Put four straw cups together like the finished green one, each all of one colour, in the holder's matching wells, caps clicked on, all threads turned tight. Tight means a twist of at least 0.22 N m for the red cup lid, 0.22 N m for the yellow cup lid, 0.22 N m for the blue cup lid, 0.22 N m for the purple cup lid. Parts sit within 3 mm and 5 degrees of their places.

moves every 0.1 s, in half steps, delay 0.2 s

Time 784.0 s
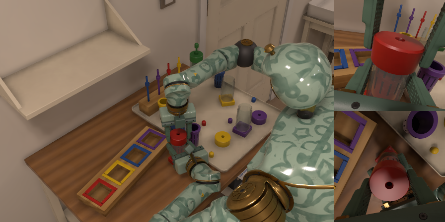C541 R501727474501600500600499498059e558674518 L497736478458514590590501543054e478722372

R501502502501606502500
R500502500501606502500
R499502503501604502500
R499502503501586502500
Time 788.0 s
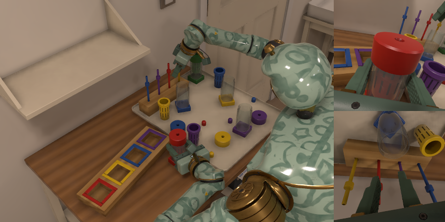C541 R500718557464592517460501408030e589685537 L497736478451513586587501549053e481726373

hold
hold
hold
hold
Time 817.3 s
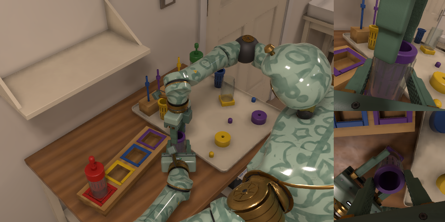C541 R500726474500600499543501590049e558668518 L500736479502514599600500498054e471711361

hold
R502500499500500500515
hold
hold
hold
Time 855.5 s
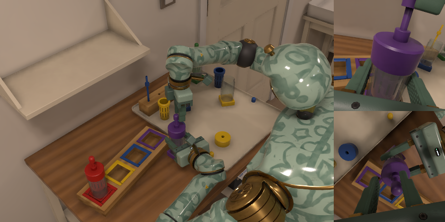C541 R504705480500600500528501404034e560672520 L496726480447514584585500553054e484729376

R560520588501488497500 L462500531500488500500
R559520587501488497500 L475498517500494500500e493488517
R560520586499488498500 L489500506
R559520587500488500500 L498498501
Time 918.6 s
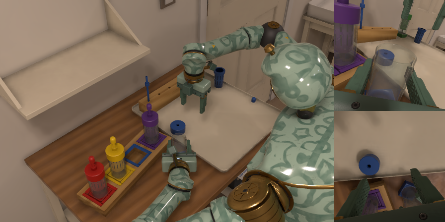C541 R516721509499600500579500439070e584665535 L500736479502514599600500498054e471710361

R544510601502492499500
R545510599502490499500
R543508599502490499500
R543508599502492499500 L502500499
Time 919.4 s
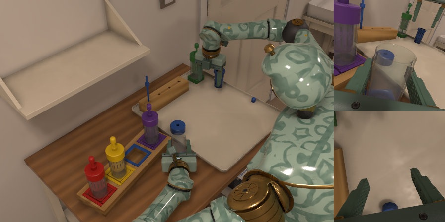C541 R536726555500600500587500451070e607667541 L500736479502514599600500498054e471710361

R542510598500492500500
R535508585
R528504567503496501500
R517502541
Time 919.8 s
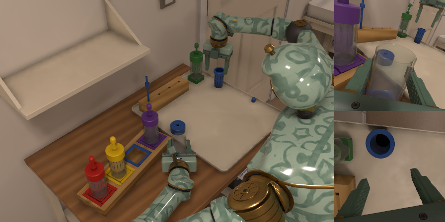C541 R545728576500600499590500457070e608669541 L500736479502514599600500498054e471710361

R507502517
R501500502
hold
hold
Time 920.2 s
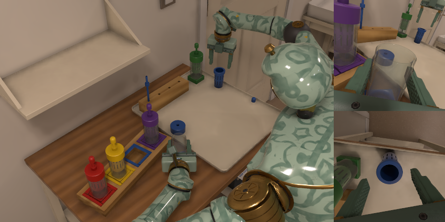C541 R548729584499600500591500458070e607669541 L500736479502514599600500498054e471710361

hold
hold
R499498498
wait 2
R500502500
R501522497
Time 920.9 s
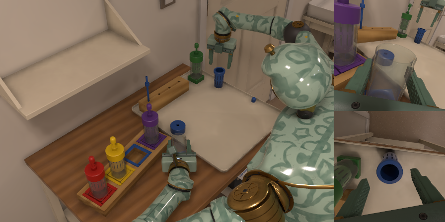C541 R548729583499600500591501458070e607669541 L500736479502514599600500498054e471710361

R501540497501502497500
R502536499
R499522498500500500460
R499510498500500500460
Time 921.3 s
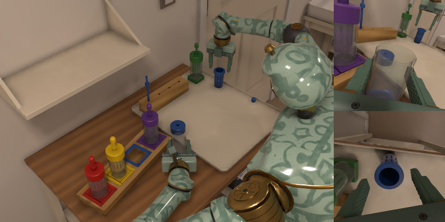C541 R548735583501600500590499457070e606672541 L500736479502514599600500498054e471710361

R500502500500500500460
R500502500500500500490
R502498499500500500490
R498472492500496500490
R493442481501490502500
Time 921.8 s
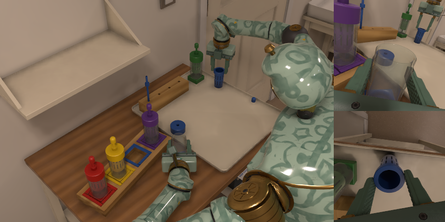C541 R548736583501600500590499457049e606673541 L500736479502514599600500498054e471710361

R481434451500484500500
R469444424500476500500
R462456409499470498500e500466496
R459464404497468499500
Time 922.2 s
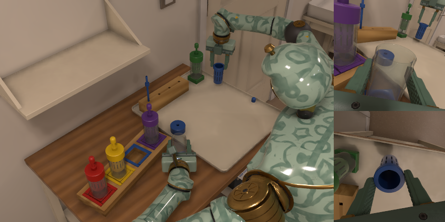C541 R545726576500600501594500465049e608666541 L500736479502514599600500498054e471710361

R457470401498466501500
R458472398500464500500
R459474400499462498500
R457474401497462499500
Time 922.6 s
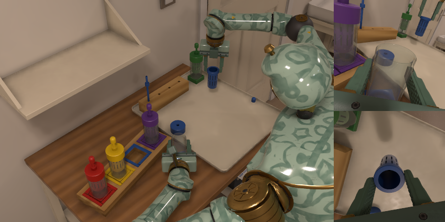C541 R536718556500600501599500489049e606661540 L500736479502514599600500498054e470710361

R457474401498460501500
R459474400500460500500
R459472400500460500500
R457472401498460501500
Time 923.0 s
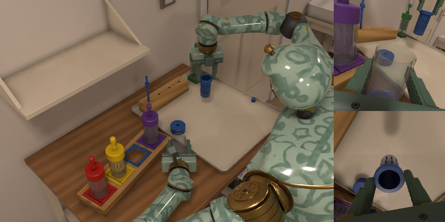C541 R527713535500600501598500518049e597657538 L500736479502514599600500498054e470710361

R458474402498460501500
R458474402500460500500
R460474401500462500500
R460474401500464500500
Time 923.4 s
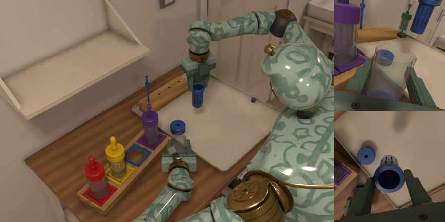C541 R517707513500600501589500546049e585653532 L500736479502514599600500498054e470710361

R460476401498464501500
R458478402498466501500
R459486404498470501500
R462498409500474500500
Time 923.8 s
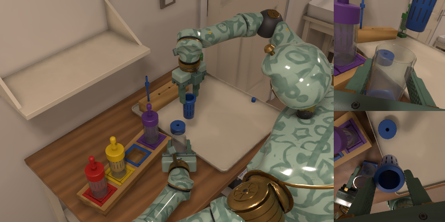C541 R508702492500600501573499569049e571649523 L500736479502514599600500498054e470710361

R471518432500480500500
R482532457498486501500
R493524483
hold
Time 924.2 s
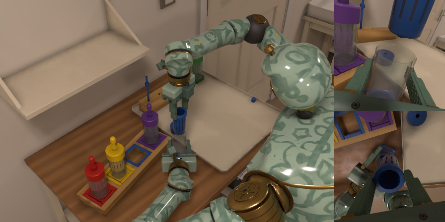C541 R501703475501600501559499581049e561650514 L500736479502514599600500498054e470710361

hold
hold
R500500500
hold
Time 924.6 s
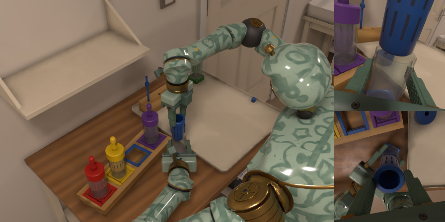C541 R500706474500600500558500582049e560651514 L500736479502514599600500498054e470710361

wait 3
R504500500
R507500501
R504504500
R502508499
R502520499
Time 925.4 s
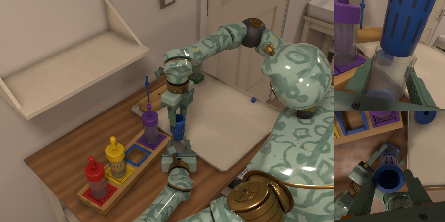C541 R501706474500600500558500581049e561651515 L500736479502514599600500498054e470710361

R502532499
R502542499
R500546500
R500548500
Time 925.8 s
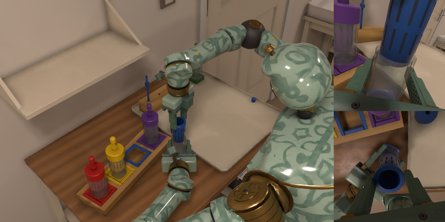C541 R501711474500600500558500582049e560655516 L500736479502514599600500498054e470710361

R502548499
R502544499
R500536500
R500520500
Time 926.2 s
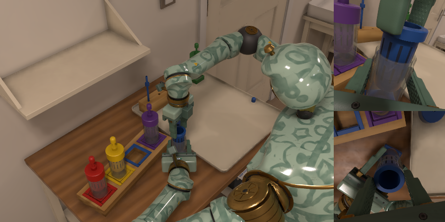C541 R501722474500600500558500582049e559661517 L500736479502514599600500498054e470710361

hold
hold
R500498500
hold
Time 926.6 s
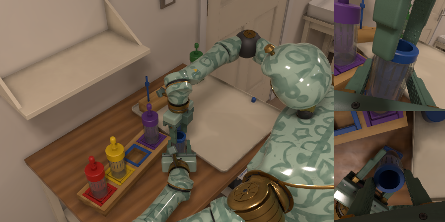C541 R501725474500600500558500582049e559662517 L500736479502514599600500498054e470710361

hold
hold
R502500499500500500515
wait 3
R500488504500496500500
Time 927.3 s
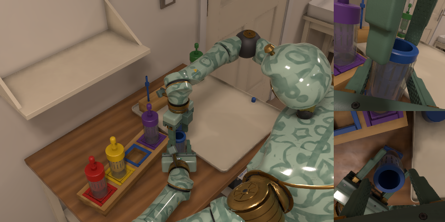C541 R501726474500600500558500582064e559662517 L500736479502514599600500498054e470710361

R500464513501484502500
R502452530501464502500
R503468562500438500500
R500490583500420500512
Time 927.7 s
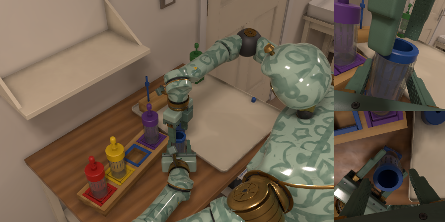C541 R501721476499600500550500586064e561658518 L500736479502514599600500498054e470710361

R501506588500412500500
R501514580502410499500
R500522574503410501500
R499530568501410502500
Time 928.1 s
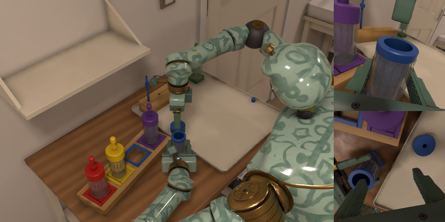C541 R501719493500600499494501600076e568657523 L500736479502514599600500498054e470710361

R499542564500412500500
R500554556502412499500
R501570545503412501500
R501574533501420502500
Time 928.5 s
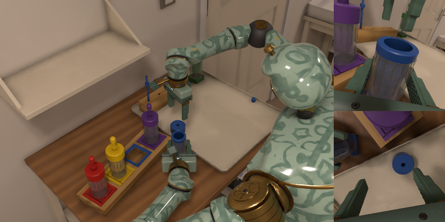C541 R501727508500600499434501575076e570661526 L500736479502514599600500498054e470710361

R501568520501438502500
R501550506500458500500
R500526500500480500500
R500506500
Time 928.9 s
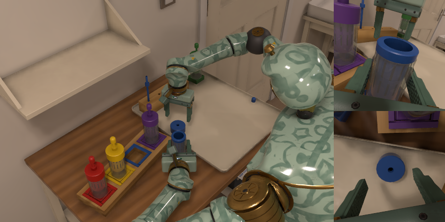C541 R501742514500600499405500531076e569668527 L500736479502514599600500498054e470710361

hold
hold
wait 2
R502498499
hold
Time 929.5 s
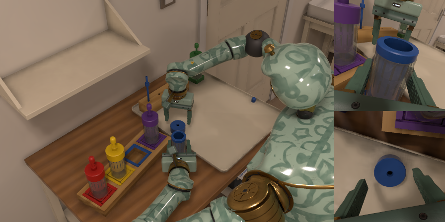C541 R501744514500600499403500526076e569668527 L500736479502514599600500498054e470710361

R502498499
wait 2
R500518500
R498536501
R498540501503500501500
R500530500
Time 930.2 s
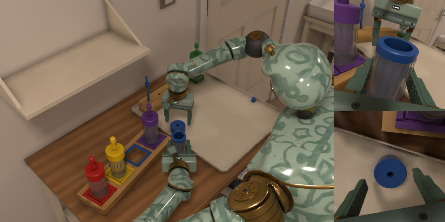C541 R501748514500600499403500526076e569671527 L500736479502514599600500498054e470710361

R499520498
R500512500500500500460
R500506500500500500460
R502500499500500500460
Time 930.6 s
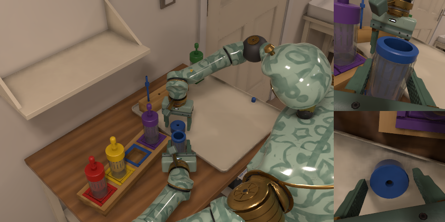C541 R501753514500600500403500526061e568674526 L500736479502514599600500498054e470710361

R502500499500500500490
R502494499500498500490
R501468497500490500490
R500434496500476500500
R500410482500450500500
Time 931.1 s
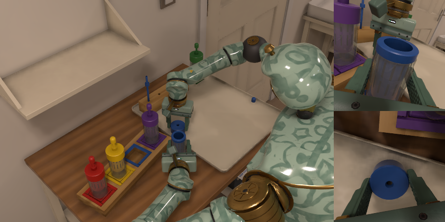C541 R501752514500600500403500525058e568672527 L500736479502514599600500498054e470710361

R502404465500426500500
R502410452500414500500
R501420441501410497500
R500432435501410497500
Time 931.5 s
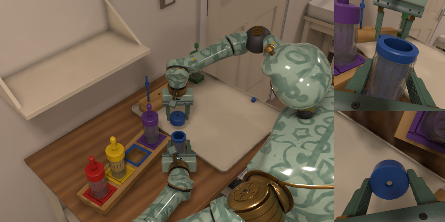C541 R501734509499600500401499483058e570660526 L500736479502514599600500498054e470710361

R501442428500410500500
R501446423500410500500
R500452419500410500500
R501468411500412500500
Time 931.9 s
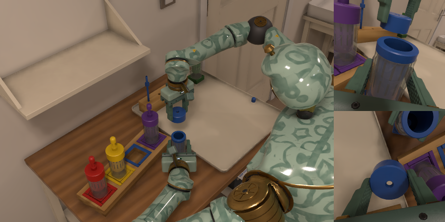C541 R501720495499600500434500425058e567650520 L500736479502514599600500498054e470710361

R501488411500418500500
R500516435500436500500
R500538466500458500500
R502532490499478498500
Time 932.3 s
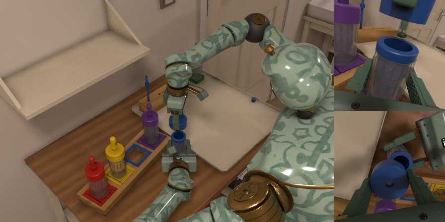C541 R501714478499600500485500401058e562647515 L500736479502514599600500498054e470710361

hold
hold
hold
R500502500
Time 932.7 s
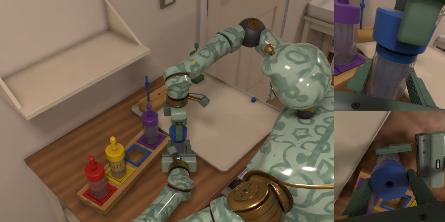C541 R501720474500600500505500400058e560650513 L500736479502514599600500498054e470710361

R501506502
R503510501
R503514501
R502514499
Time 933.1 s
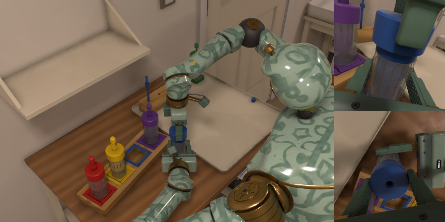C541 R501721474500600500505500400058e560650513 L500736479502514599600500498054e470710361

R502514499
R502512499
R500510500501508502500
R499504498499546503500
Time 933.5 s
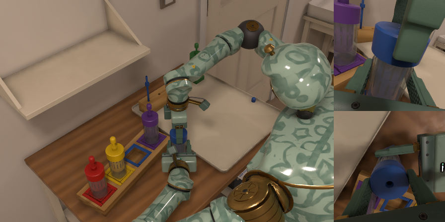C541 R501724474501600500505500400058e559652514 L500736479502514599600500498054e470710361

R499504498498586501500
R499504498498604501500
R499504498498608501500
R500504500498610501500
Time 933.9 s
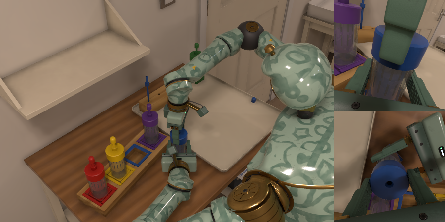C541 R501725474500600500454500411058e559653514 L500736479502514599600500498054e470710361

R500504500498612501500
R500504500500612500500
R499504498500610500500
R500504500498610501500
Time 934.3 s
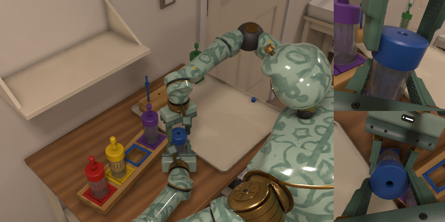C541 R501725474500600500404500472058e559655515 L500736479502514599600500498054e470710361

R500504500498610501500
R500504500498610501500
R500504500500610500500
R500504500498610501500
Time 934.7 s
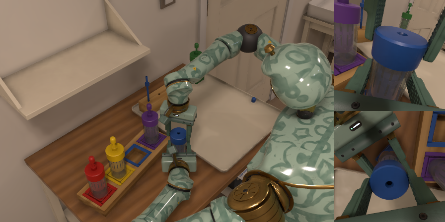C541 R501725474500600501409500542058e559656515 L500736479502514599600500498054e470710361

R500504500498610501500e499524507
R502504499498612501500
R502504499498610501500
R501504497498610501500
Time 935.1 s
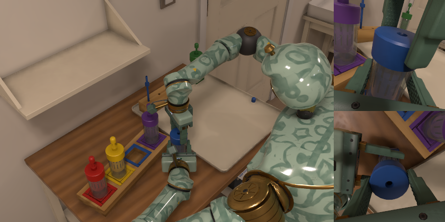C541 R501725474500600501478499597058e559660516 L500736479502514599600500498054e470710361

R499504498498610501500
R499504498498610501500
R501504497498610501500
R501504497498610501500
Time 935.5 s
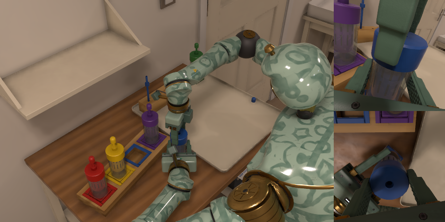C541 R501725474501600501555499583058e558663517 L500736479502514599600500498054e470710361

R501504497496610502500
R499504498496610502500
R499504498498610501500
R499504498498610501500
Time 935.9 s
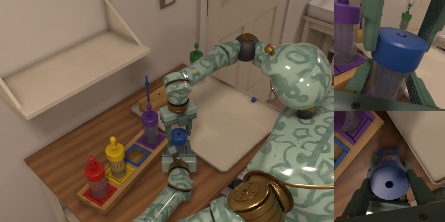C541 R501725474501600501596499527058e558666517 L500736479502514599600500498054e470710361

R499504498499610503500
R499504498499612503500
R499504498499610503500
R499504498499610503500
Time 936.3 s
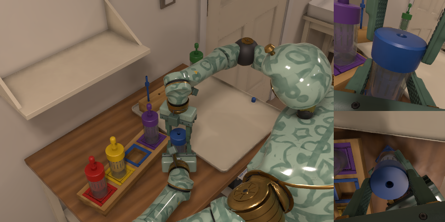C541 R501725474501600500580499440058e558671518 L500736479502514599600500498054e471710361

R500504500498604501500 L501500502500500500500
R498504501498566501500
hold
hold
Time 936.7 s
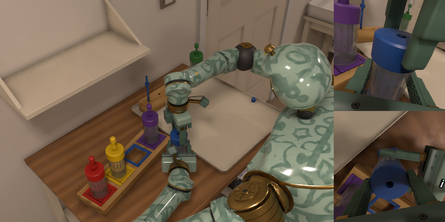C541 R501726474501600500524500403058e558676518 L500736479502514599600500498054e470710361

hold
R500500500500500500500
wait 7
R500500500500500500511
hold
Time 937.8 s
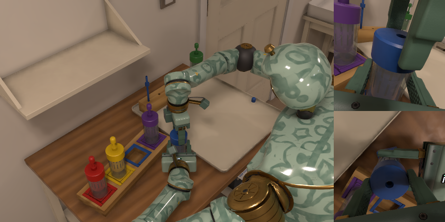C541 R501726474501600500523499403058e558676518 L500736479502514599600500498054e470710361

hold
R502498499
R502498499501490502500
R500500500499448503500
R500504500501408502500
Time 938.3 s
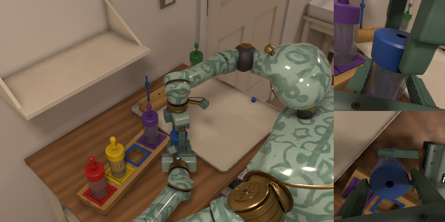C541 R501726474501600500524499403069e558676518 L500736479502514599600500498054e470710361

R500502500500390500500
R501500497500386500500
R502498499500384500500
R502498499500384500500
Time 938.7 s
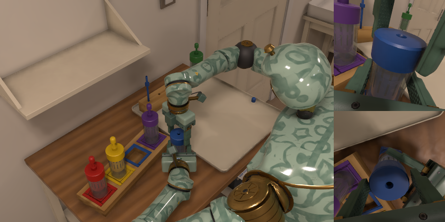C541 R501726474500600499579499439069e558671518 L500736479502514599600500498054e470710361

R500500500500386500500
R500500500501386502500
R502498499501386502500
R502498499501384502500
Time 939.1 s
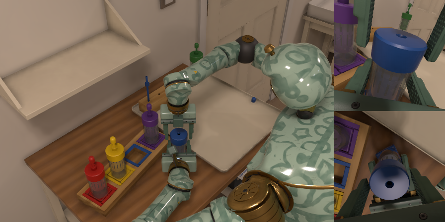C541 R501726474501600499598499520069e558666517 L500736479502514599600500498054e470710361

R500500500502384499500
R500500500502386499500
R500498500500386500500
R503498501500386500500
